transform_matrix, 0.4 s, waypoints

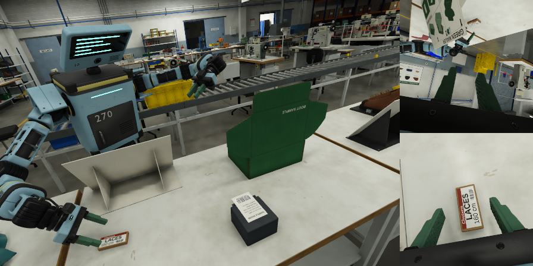R 575 -352 70, 42 56 -71, 80 -60 0, 74. L 569 188 399, -2 -88 -48, 100 -2 -1, 32. Base. Camera 1168 -390 636, -63 62 -46, 74 66 -12
right matrix: 0.427 0.801 0.420 0.575 0.573 -0.599 0.559 -0.352 0.699 0.002 -0.715 0.070; gripper: 0.074
left matrix: 0.001 1.000 -0.018 0.569 0.477 -0.016 -0.879 0.188 -0.879 -0.008 -0.477 0.399; gripper: 0.032
base: 0.000 0.000 0.000

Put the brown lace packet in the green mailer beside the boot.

right matrix: 0.427 0.801 0.420 0.587 0.573 -0.599 0.559 -0.335 0.699 0.002 -0.715 0.026; gripper: 0.071
left matrix: 0.001 1.000 -0.018 0.569 0.477 -0.016 -0.879 0.188 -0.879 -0.008 -0.477 0.398
